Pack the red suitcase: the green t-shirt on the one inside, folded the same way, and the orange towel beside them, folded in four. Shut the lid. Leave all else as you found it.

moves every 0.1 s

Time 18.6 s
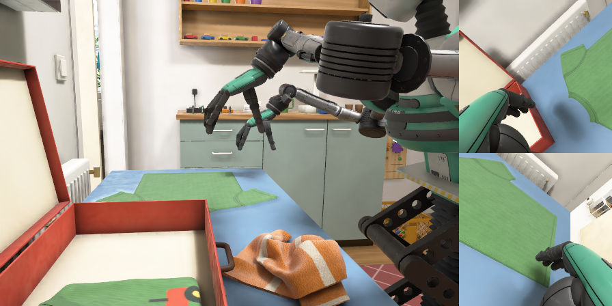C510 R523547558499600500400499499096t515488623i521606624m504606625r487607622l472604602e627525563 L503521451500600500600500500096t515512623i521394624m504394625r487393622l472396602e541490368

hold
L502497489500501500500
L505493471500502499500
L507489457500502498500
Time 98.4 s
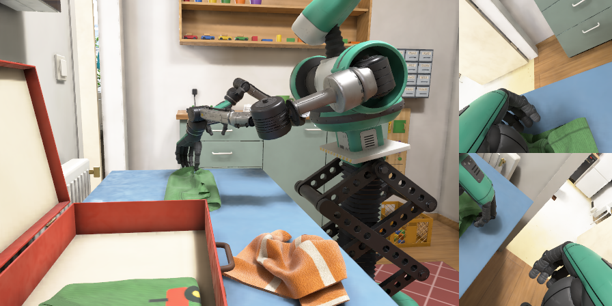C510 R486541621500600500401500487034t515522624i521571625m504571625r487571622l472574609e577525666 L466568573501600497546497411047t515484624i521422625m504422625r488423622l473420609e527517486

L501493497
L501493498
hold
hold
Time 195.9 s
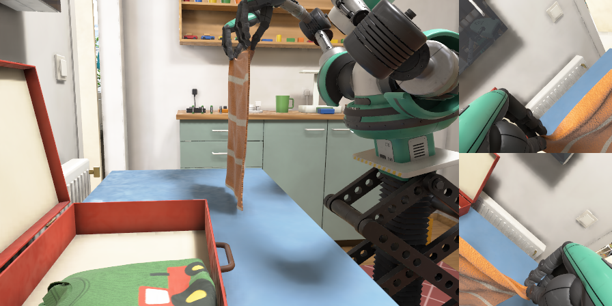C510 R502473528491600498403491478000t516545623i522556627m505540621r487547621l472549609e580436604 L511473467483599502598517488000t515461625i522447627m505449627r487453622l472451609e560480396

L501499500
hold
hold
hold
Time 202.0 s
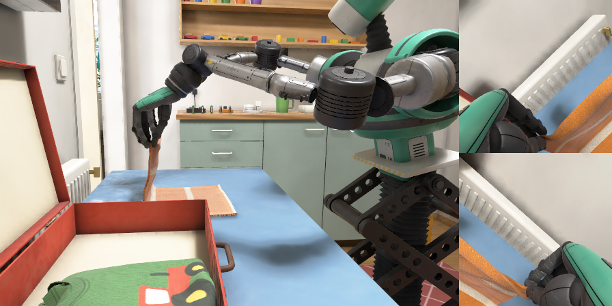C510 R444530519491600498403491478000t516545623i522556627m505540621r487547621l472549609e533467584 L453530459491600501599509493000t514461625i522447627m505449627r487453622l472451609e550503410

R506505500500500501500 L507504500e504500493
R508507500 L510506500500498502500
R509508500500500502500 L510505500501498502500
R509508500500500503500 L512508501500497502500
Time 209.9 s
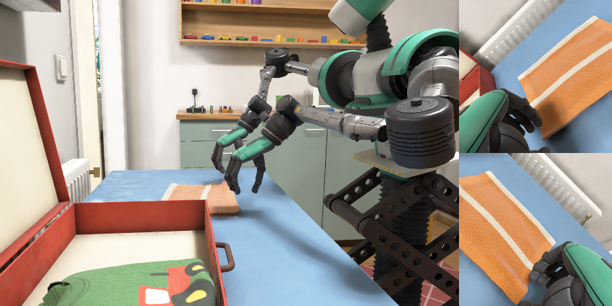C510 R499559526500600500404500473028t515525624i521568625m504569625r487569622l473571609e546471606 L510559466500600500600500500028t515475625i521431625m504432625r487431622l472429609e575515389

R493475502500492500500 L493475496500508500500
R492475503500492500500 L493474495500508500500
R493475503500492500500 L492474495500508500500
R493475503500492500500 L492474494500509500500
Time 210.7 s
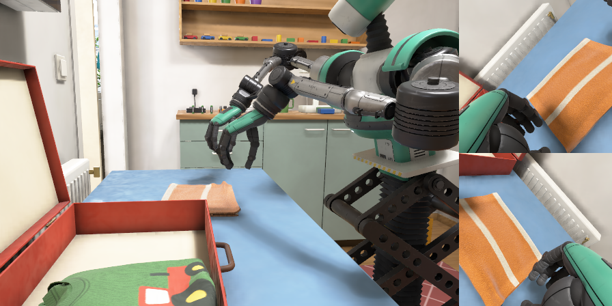C510 R494544528500600500410500456028t515525624i521568625m504569625r487569622l473571609e553465610 L506544463500600501598501482028t515475625i521431625m504432625r487431622l472429609e575508386

hold
hold
hold
L501501500
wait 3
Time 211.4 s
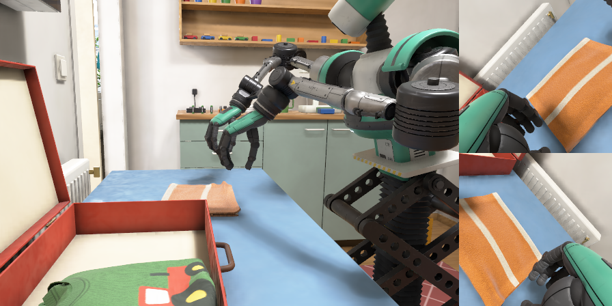C510 R494544528500600500410500456028t515525624i521568625m504569625r487569622l473571609e553465610 L506544463500600501598501482028t515475625i521431625m504432625r487431622l472429609e576509386

R501498505 L497500505499503500500t500502500i500498500m500498500r500498500l500498500
R501497510500501500500 L494500511499507500500t500503500m500497500
R501497514 L491500517500510500500r500498500l500498500
R501497516500502500500 L490500520500511500500m500499500
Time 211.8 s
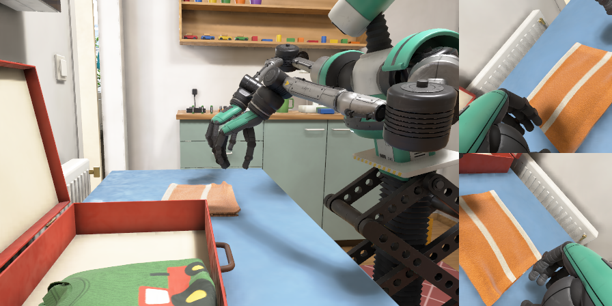C510 R495543532500600500410499457028t515525624i521568625m504569625r487569622l473571609e556466613 L503544467500600500596500473033t515477625i521430625m504429625r487429622l472427609e573509388

R501496517 L488500522500512500500
R502495518500502500500 L487500524500513500500e482500513
R502496520 L486501525500515500500
R503496521500502499500 L486502527500516500500
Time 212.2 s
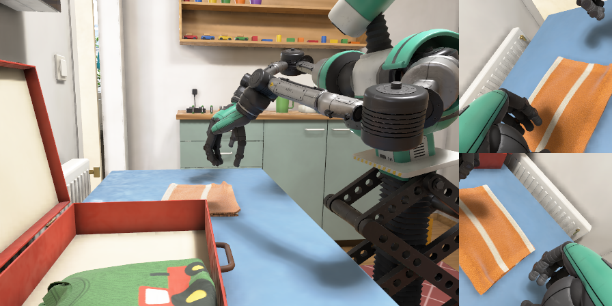C510 R495542539499600500409499459028t515525624i521568625m504569625r487569622l473571609e562470618 L498545477500600499589500455033t515477625i521430625m504429625r487429622l472427609e565510394

R503496523 L486502529500516500500
R503495523500502500500 L485502530501517500500
R503496524500502500500 L485503530501518500500
R504496524501502500500 L485503530500518500500
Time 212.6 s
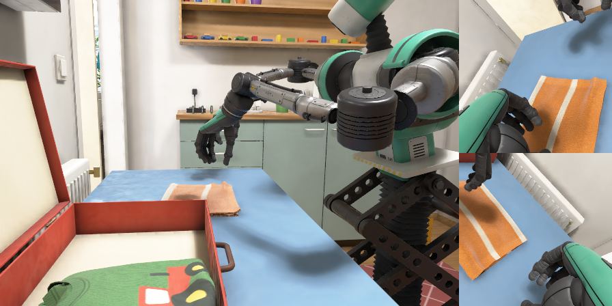C510 R496540549500600499407500462028t515525624i521568625m504569625r487569622l473571609e571478624 L492546489501600500576499435033t515477625i521429625m504429625r487429622l472427609e558511402

R505497525501502500500 L485504531500518501500
R505498524500502500500 L485506531500518501500
R505499524500503500500 L486510530500517500500
R504499523 L486513529499517500500
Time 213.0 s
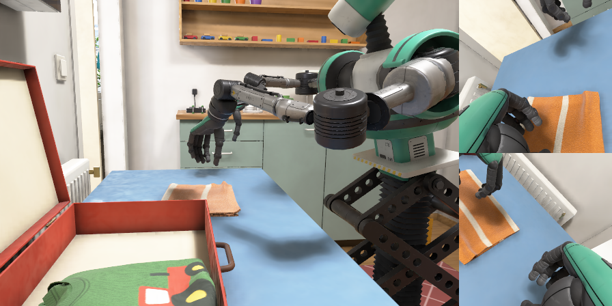C510 R498539557499600500406499465028t515525624i521568625m504569625r487569622l473571609e580491628 L487548500500600499560499420033t515477625i521429625m504429625r487429622l472427609e550512413

R504499523500502500500 L487516528499517500500
R504499522500502500500e518525500 L487518527499516500500
R505500521 L488520525499515500500
R505500519501501499500 L489521523500514500500
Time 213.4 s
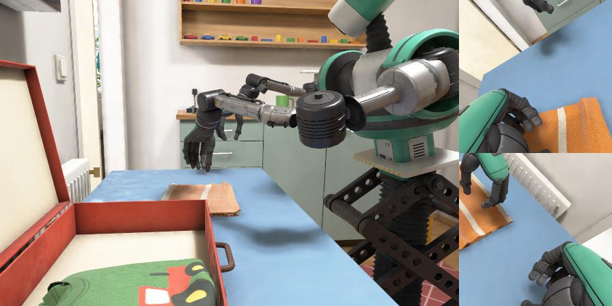C510 R500539567499600500405499467028t515525624i521568625m504569625r487569622l473571609e588502629 L481557512501600497538497408033t515477625i521429625m504429625r487429622l472427609e545514427

R505500517 L491520521500513500500
R504499515500502500500 L492519519500512500500
R504499514 L493516517499510500500
R504500512 L494514514499508500500
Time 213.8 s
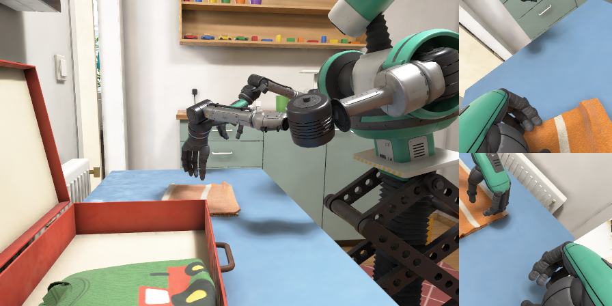C510 R502539574500600499405499469028t515525624i521568625m504569625r487569622l473571609e593509628 L478564519501600497523496403033t515477625i521429625m504429625r487429622l472427609e543515440

R502500507 L496508508500505501500
L499503503
hold
L500499499500500500500
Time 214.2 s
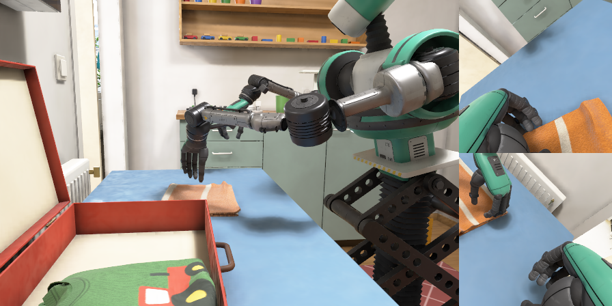C510 R502539575500600500405500469028t515525624i521568625m504569625r487569622l473571609e595511627 L477566520500600497520497402033t515477625i521429625m504429625r487429622l472427609e543515444

hold
hold
L500502500
L500506500
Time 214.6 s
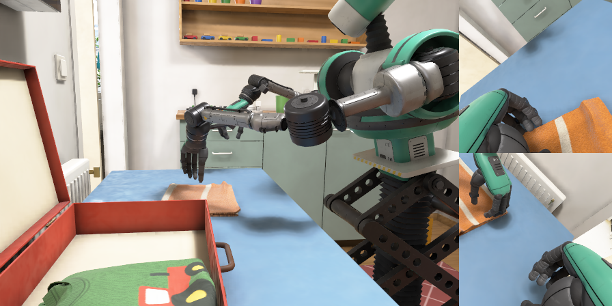C510 R502539575500600500405500469028t515525624i521568625m504569625r487569622l473571609e595511627 L477566520501600497520497402033t515477625i521429625m504429625r487429622l472427609e543515444

L500510500501501500500
L500511500502502500500
L500512500
L500512500501501501500
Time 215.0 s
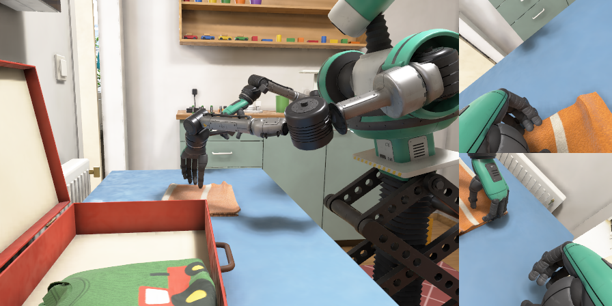C510 R502539575500600500405500469028t515525624i521568625m504569625r487569622l473571609e594511627 L477571520501600499518499402033t515477625i521429625m504429625r487429622l472427609e543517445

L500510500501501501500
L500508499501502500500
L500506499501501500500
hold
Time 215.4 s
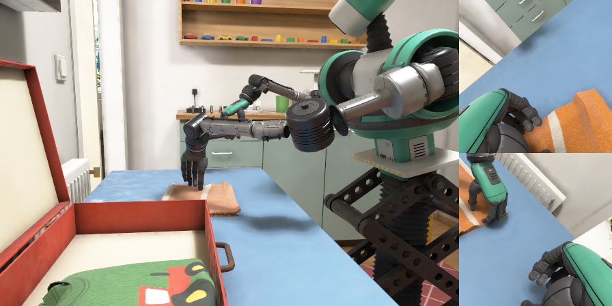C510 R502539575500600500405499469028t515525624i521568625m504569625r487569622l473571609e594511627 L477572521499600500517501401033t516478625i521430625m504430625r487429622l472427609e544518446

hold
L500505498t499496500i500501501m500502501r500503500l500503500
L501505496t499493499i500504500m500504500r500505500l500505500
L501505495i500505500m500505500r500505500l500505500e499499496
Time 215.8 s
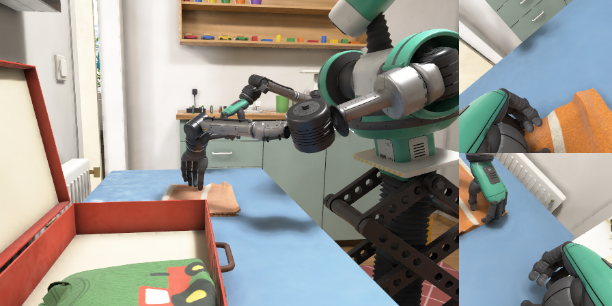C510 R502539575500600500405500469028t515525624i521568625m504569625r487569622l473571609e595511627 L477572520499600501517501401030t515476625i521431626m504431625r487431622l472429609e544519445

L500505495t500494500i500506500m500505500r500505500l500505500
L500505495i500505500m500504500r500505500l500505500
L501505494t500496500i500506500m500505500r500505500l500505500
R500500500 L501505494t500494500i500506500m500505500r500505500l500505500
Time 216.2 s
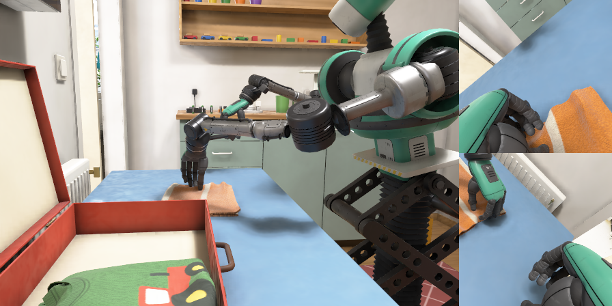C510 R502539575500600500405500469028t515525624i521568625m504569625r487569622l473571609e595510627 L477572519499600501517501401018t515470625i521437626m504437625r487438622l472437609e544518444

L500505494t500495500i500506500r500505500l500505500
L500505494t500495500i500507499m500505500r500505500l500505500
L501506494t500494499i500505499m500505500r500506500l500505500
Lt500493499i500503499m500505500r500506500l500505500
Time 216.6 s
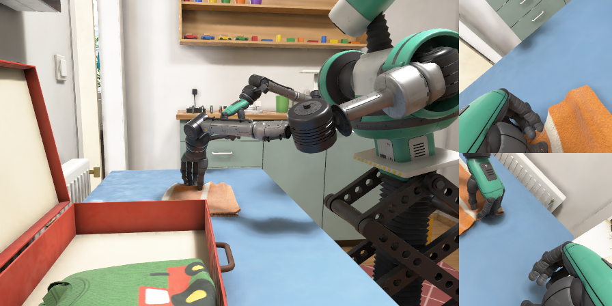C510 R502539575500600500405499469028t515525624i521568625m504569625r487569622l473571609e595511627 L477572518499600501517501401011t514466625i521440626m504442625r487445622l472443609e544519442

Lm500505500r500506500l500505500
Lt501499500m500505500r500506500l500505500
Lm500506499r500506499l501505500
Lt501491498i499505499m500503499r500500499l501500500
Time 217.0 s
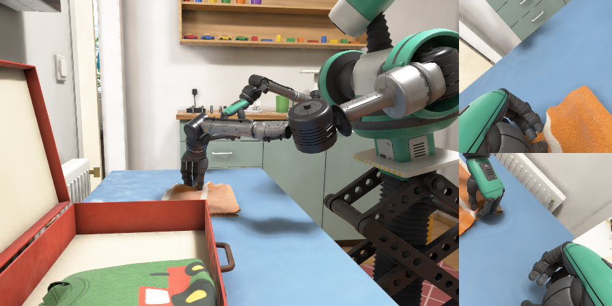C510 R502539575500600500405499469028t515525624i521568625m504569625r487569622l473571609e595511627 L477572518499600501517501401008t514466625i521441626m504446626r487452622l472449609e544519442

Lt503475491i499513496m500506497
Lt505462482i499520492m501509495
L500505497t506461478i499522490m501511494l499500500
Lm501512494r500501500l500501500
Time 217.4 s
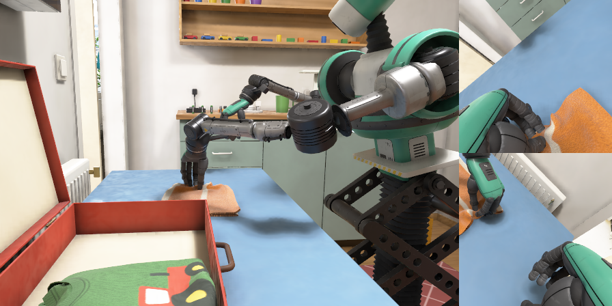C510 R502539575500600500405499469028t515525624i521568625m504569625r487569622l473571609e595511627 L477572517499600501517501401000t515459624i521444625m504445625r487449621l472447609e544519442

hold
Ll500501500
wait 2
L499501498
L499497497
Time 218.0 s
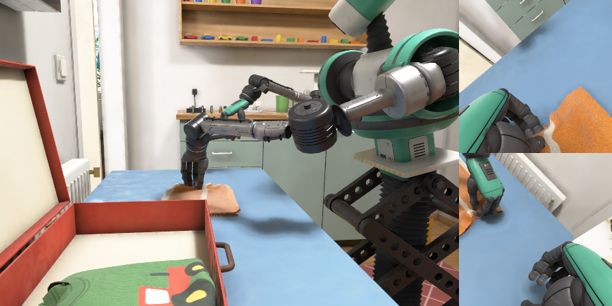C510 R502539575500600500405499469028t515525624i521568625m504569625r487569622l473571609e595511627 L477572517500600500517501401000t514459623i519444625m504445625r487450621l472448609e544519442

L499493496
L500489496
L500486495
L501484494501500500500
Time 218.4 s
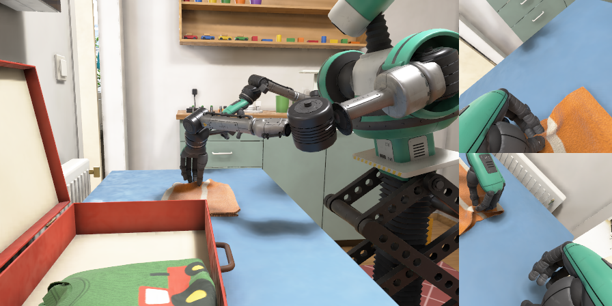C510 R502539575500600500405500469028t515525624i521568625m504569625r487569622l473571609e595511627 L477568515500600500517500401000t514459623i519444625m504445625r487450621l472448609e544517440

L500485492503500500500
L500486491503500500500
L501488490503500500500
L501488490503500501500
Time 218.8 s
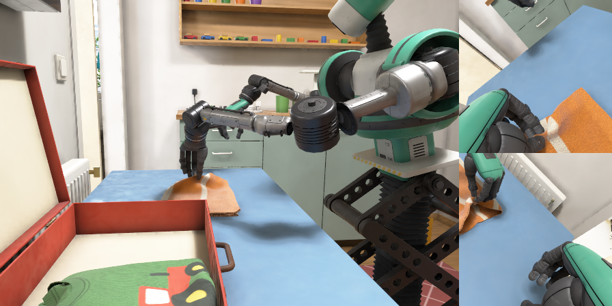C510 R502539575500600500405500469028t515525624i521568625m504569625r487569622l473571609e595511627 L477562512499600504517504402000t514459623i519444625m504445625r487450621l472448609e544517435

L501491490
L501493491502500500500
L501496495
hold
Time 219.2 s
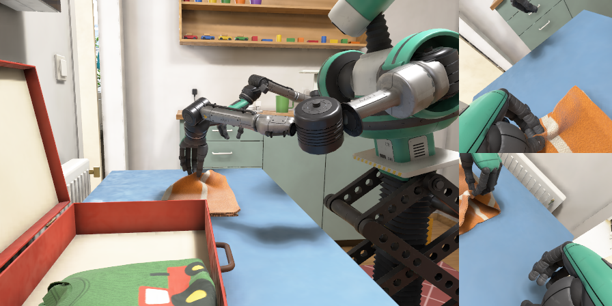C510 R502539575500600500405500469028t515525624i521568625m504569625r487569622l473571609e595511627 L477560509499600507517507402000t514458623i519444625m504445625r487450621l472448609e545517431

hold
hold
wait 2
L500502503
L500504506499500500500
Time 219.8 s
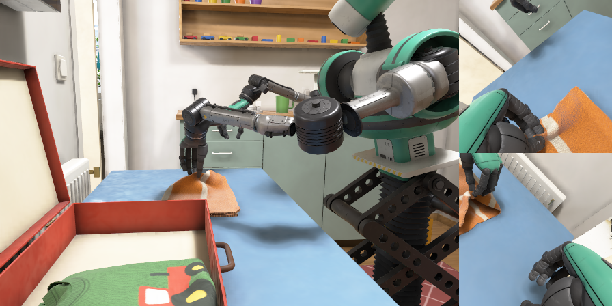C510 R502539575500600500405500469028t515525624i521568625m504569625r487569622l473571609e595511627 L477560510499600507517507402000t514458623i519444625m504445625r487450621l472448609e545517432

L500506509498500500500
L499507510497500500500
L499509511497500500500
L499511510497500500500
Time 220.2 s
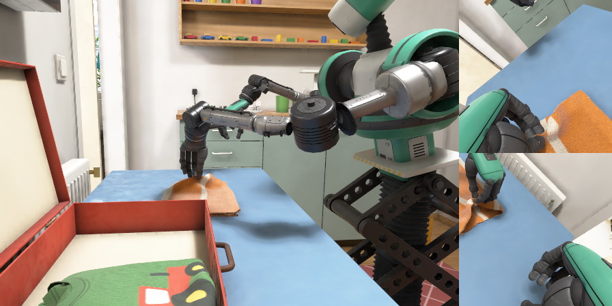C510 R502539575500600500405500469028t515525624i521568625m504569625r487569622l473571609e595511627 L477563513499600503517503402000t514459623i519444625m504445625r487450621l472448609e544517436

L500512510497500500500
L500512509497500500500
L500511508
L500511507
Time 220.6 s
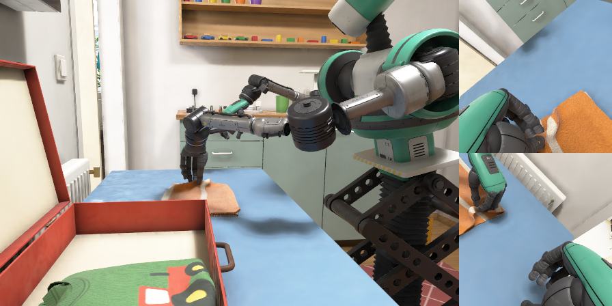C510 R502539575500600500405500469028t515525624i521568625m504569625r487569622l473571609e595511627 L477569517500600500517500401000t514459623i519444625m504445625r487450621l472448609e544517441

L500510505
L500508504
L501505502
L501502501500500499500
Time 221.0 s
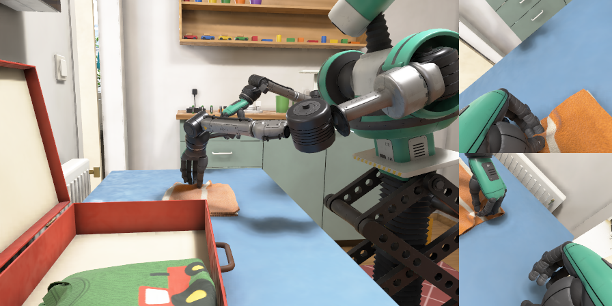C510 R502539575500600500405500469028t515525624i521568625m504569625r487569622l473571609e595511627 L477571519499600500517500401000t514459623i519444625m504445625r487450621l472448609e544518443

hold
hold
hold
L500500500t505470484i501517493m500509496r500497501l499497501
Lt503493496i501499498m500494499r500490501l497488502
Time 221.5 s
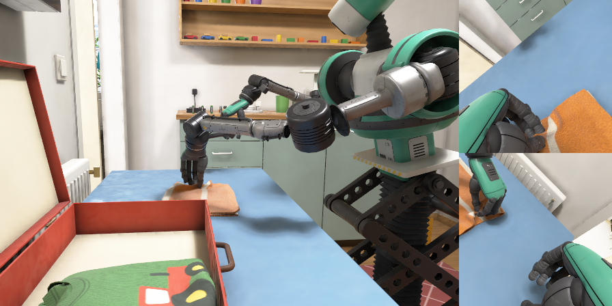C510 R502539575500600500405500469028t515525624i521568625m504569625r487569622l473571609e595511627 L477571519500600500517500401000t515458623i522444625m503445625r487449622l472447610e544518444

L500499501t501522502i501480501m500478501r499473501l499474501
Lt500533502i499478501m501474500r500471500l501472500
L500499502t500535501i500475500m500479500e498497499
L500499501t500518499i500488499r501489499l502490498e498497499
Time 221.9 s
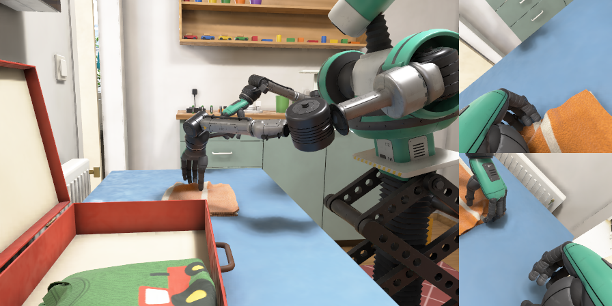C510 R502539575500600500405500469028t515525624i521568625m504569625r487569622l473571609e595511627 L477571519500600500517500401057t516490625i521418626m504418625r487419622l472417610e544518444

L500499501t500504499
hold
L500499501
L500498501
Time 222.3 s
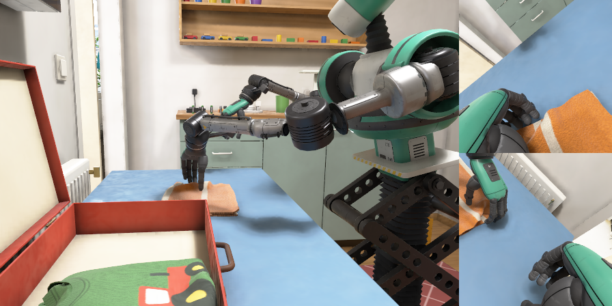C510 R502539575500600500405500469028t515525624i521568625m504569625r487569622l473571609e595511627 L477571520500600500517500401059t515490624i521416625m504416625r488416622l472414609e543517444

L500497500t500499500
L500496500
L500495499
L500495499
